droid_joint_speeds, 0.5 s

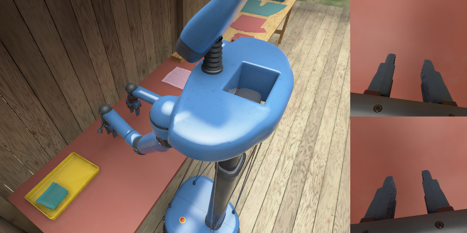R joints -11 30 76 -1 -102 -78, 619 -115 937, 8 0 -100, -100 3 -8, 41. L joints -11 32 74 -1 -101 -80, 625 110 936, 8 0 -100, 100 -3 8, 41. Torso joints 736. Base. Camera -237 649 2055, 39 -57 -73, -85 -53 -3

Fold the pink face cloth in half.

[0.00, 0.00, -0.01, 0.00, 0.00, 0.00, 0.56, 0.00, 0.00, -0.01, 0.00, 0.00, 0.00, 0.57, 0.000, 0.003, -0.200, 0.001]
